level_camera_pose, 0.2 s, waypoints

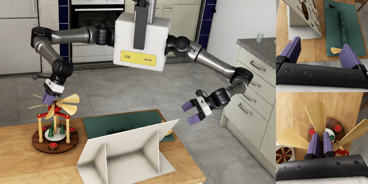R -349 863 1364, -39 88 -26, -56 -1 83, 11. L 316 889 1377, -83 55 -12, -17 -4 98, 94. Base. Camera 1101, 4 50 87, 100 -9 0
R413716591461588474444499583011 L579722594417555488483496598094 B500500500

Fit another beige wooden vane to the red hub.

R414716590467588468430500572006
